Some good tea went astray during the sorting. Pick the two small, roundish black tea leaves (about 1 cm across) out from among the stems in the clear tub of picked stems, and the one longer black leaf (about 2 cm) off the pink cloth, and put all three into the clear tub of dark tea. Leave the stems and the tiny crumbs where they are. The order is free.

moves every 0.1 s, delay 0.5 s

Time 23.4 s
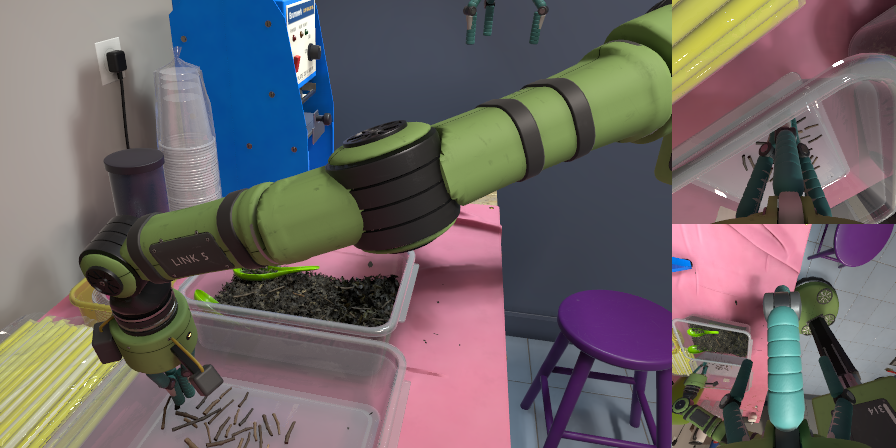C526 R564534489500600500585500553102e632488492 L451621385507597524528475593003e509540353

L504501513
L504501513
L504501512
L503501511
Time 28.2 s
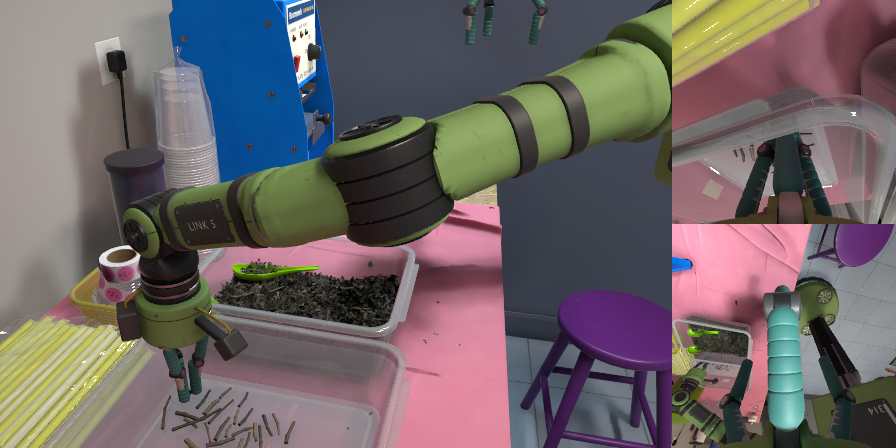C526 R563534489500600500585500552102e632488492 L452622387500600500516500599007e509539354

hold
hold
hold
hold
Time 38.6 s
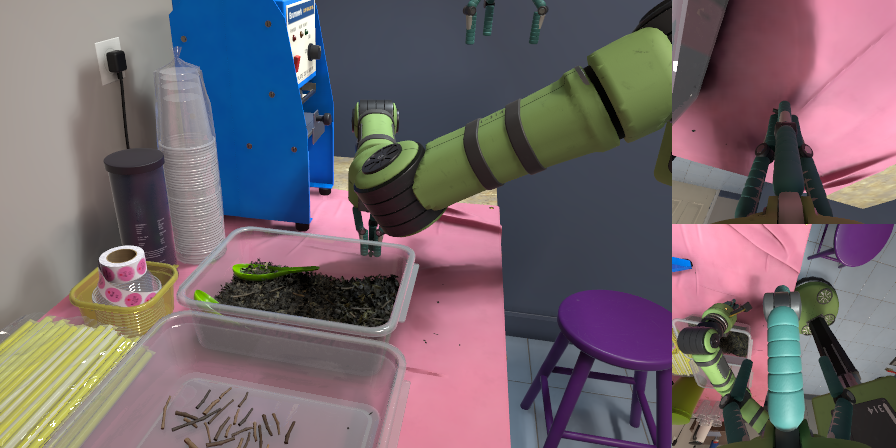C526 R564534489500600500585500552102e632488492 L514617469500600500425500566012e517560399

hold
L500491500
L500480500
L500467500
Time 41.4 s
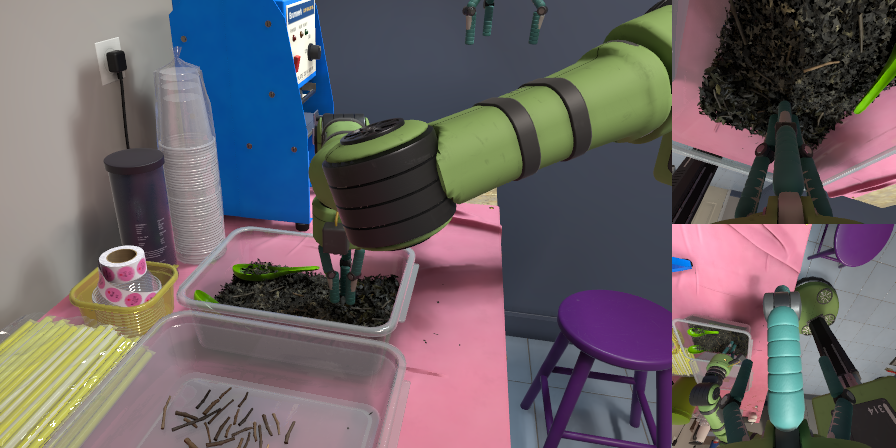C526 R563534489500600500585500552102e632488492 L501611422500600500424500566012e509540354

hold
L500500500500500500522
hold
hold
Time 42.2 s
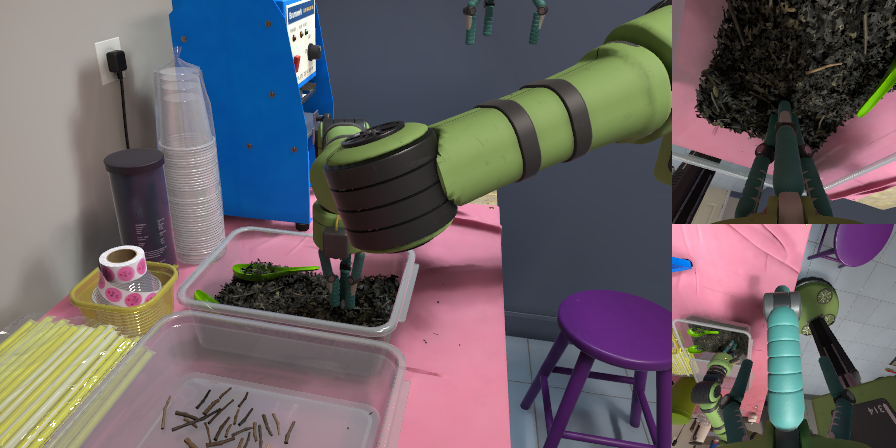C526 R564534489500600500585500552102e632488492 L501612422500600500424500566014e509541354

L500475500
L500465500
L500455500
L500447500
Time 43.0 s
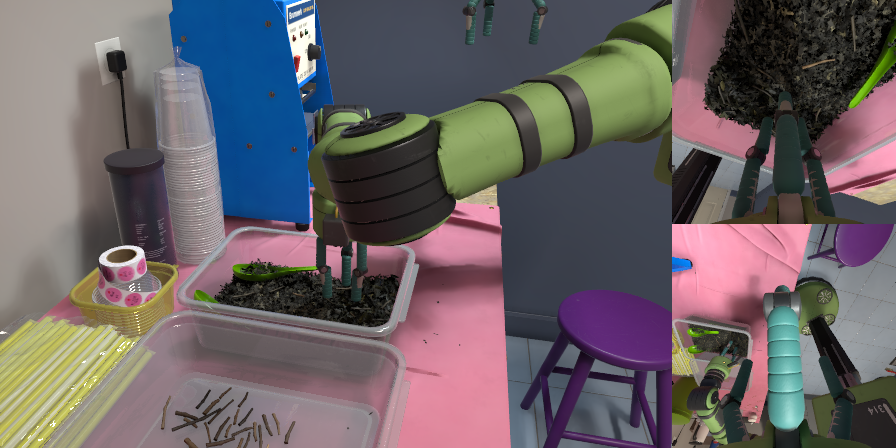C526 R563534489500600500585500552102e632488492 L501607422500600500425500566034e509538353

L500475500
L500486500
hold
L500498500
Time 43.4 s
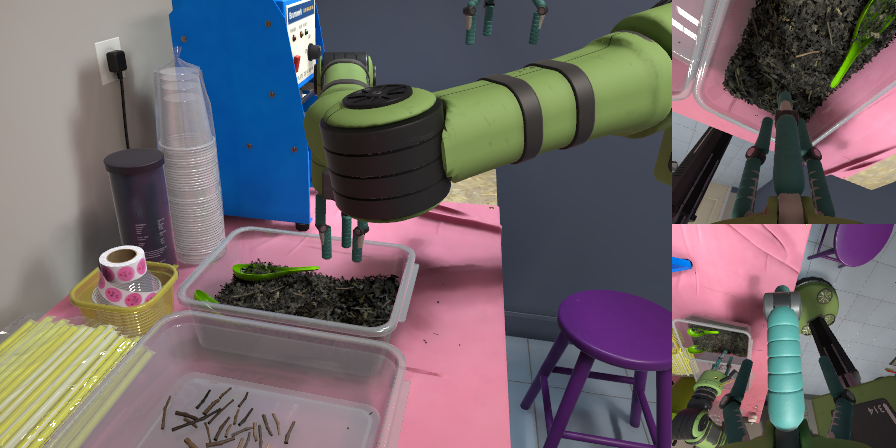C526 R564534489500600500585500552102e632488492 L501592422500600500424500565034e508532352

hold
hold
hold
hold
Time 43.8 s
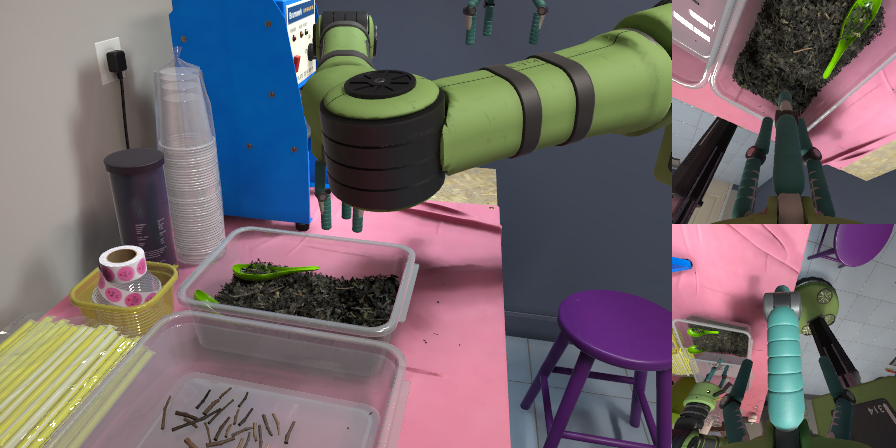C526 R564534489500600500585500552102e632488492 L501580422500600500424500566034e507531353

hold
hold
hold
hold
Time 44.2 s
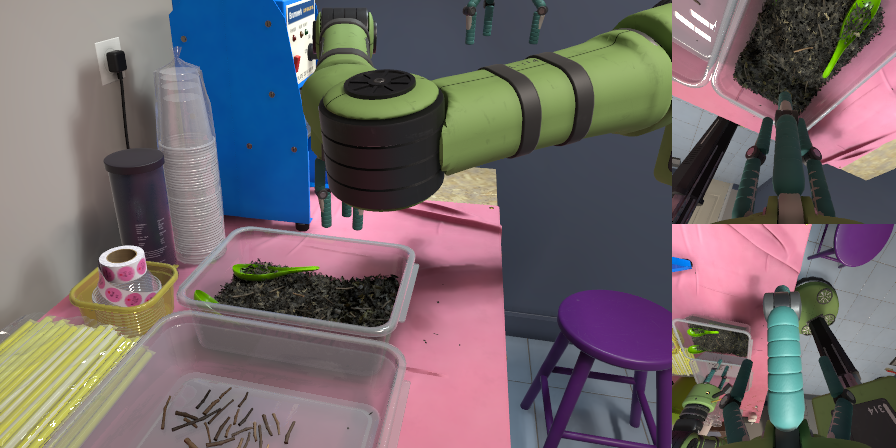C526 R563534489500600500585500553102e632488492 L501579422500600500424500566034e507531353

hold
hold
hold
hold
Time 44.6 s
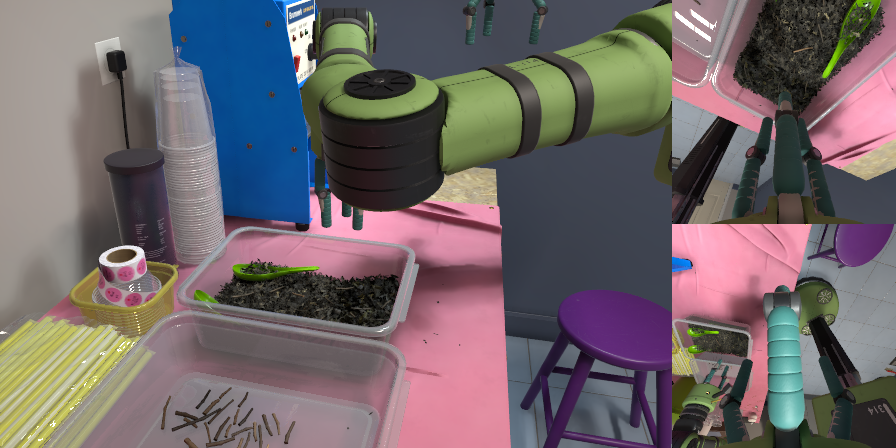C526 R563534489500600500585500552102e632488492 L501579422500600500424500566034e507531353

hold
hold
hold
hold
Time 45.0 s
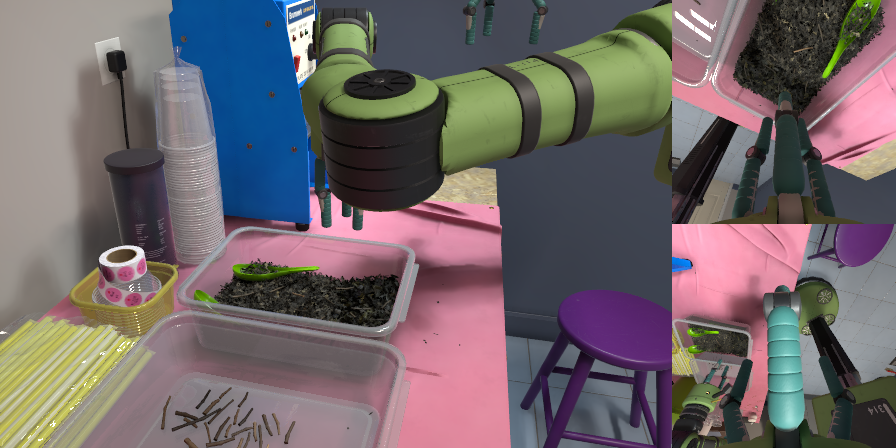C526 R564534489500600500585500552102e632488492 L501579422500600500424500566034e507531353

hold
hold
hold
hold
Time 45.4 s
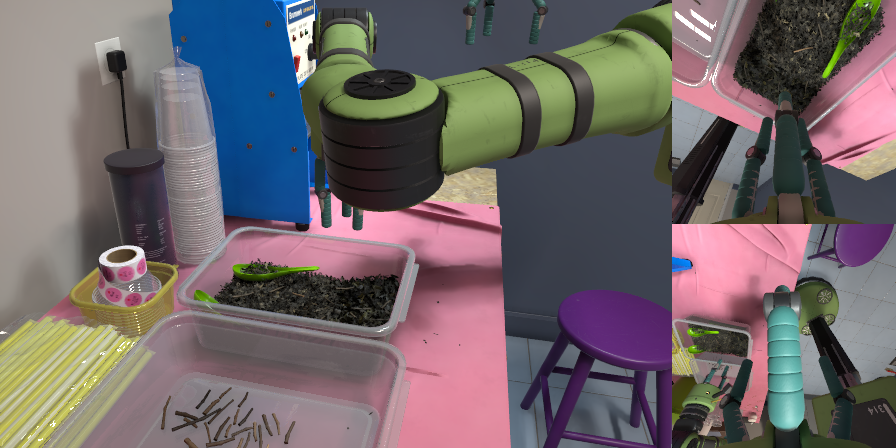C526 R564534489500600500585500552102e632488492 L501579422500600500424500566034e507531353

hold
hold
hold
hold
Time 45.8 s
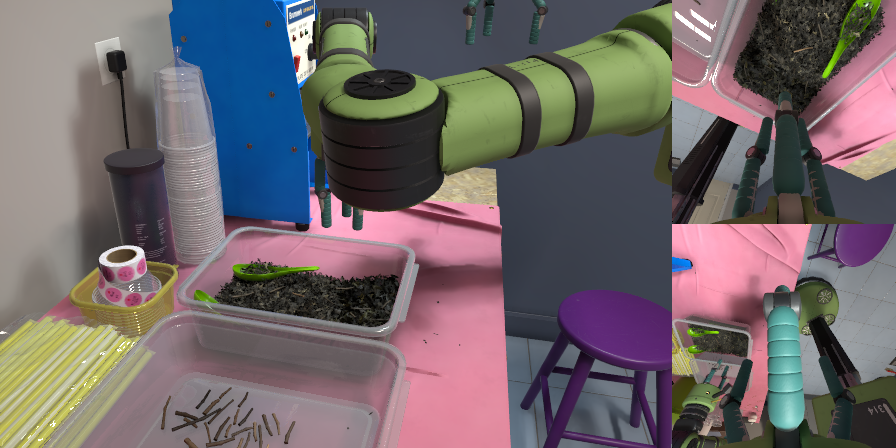C526 R564534489500600500585500552102e632488492 L501579422500600500424500566034e507531353

hold
hold
hold
hold
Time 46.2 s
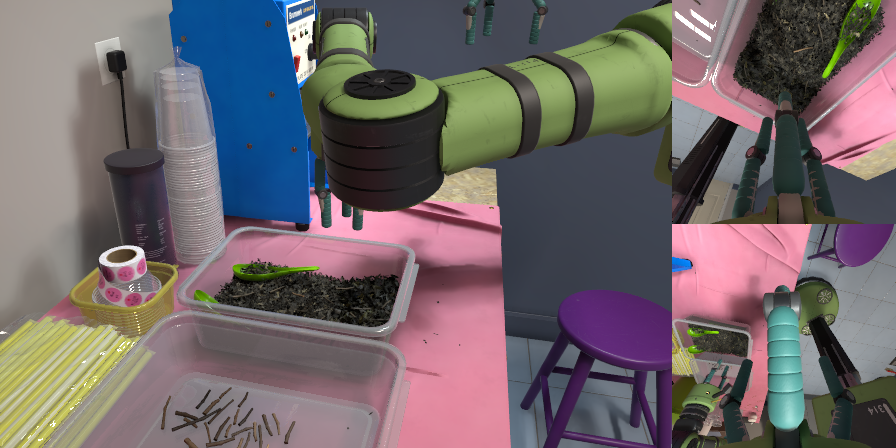C526 R564534489500600500585500552102e632488492 L501579422500600500424500566034e507531353

hold
hold
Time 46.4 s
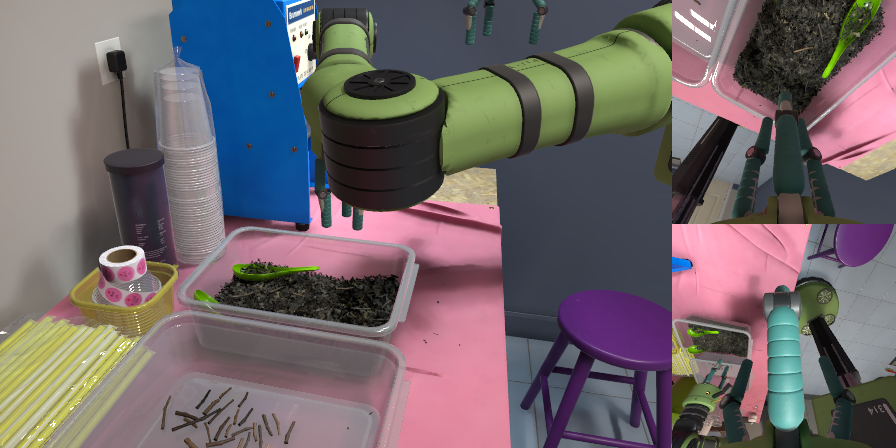C526 R563534489500600500585500552102e632488492 L501579422500600500424500566034e507531353

hold
hold
hold
hold
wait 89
done
